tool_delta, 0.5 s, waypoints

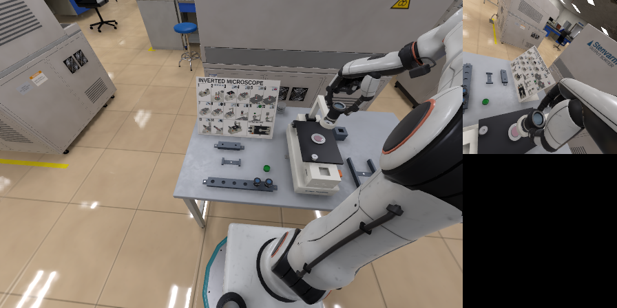R 384 381 499, 0 100 1, -65 -1 76, 29, tips 21 32 176, 22 100 178, 9 64 89, -14 60 80, -31 59 72. Base. Camera 1435, 0 80 60, 100 0 0

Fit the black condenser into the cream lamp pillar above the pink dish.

R501500508500500501485t501522495i502479495m500499500r500500500l501500500 B500500500
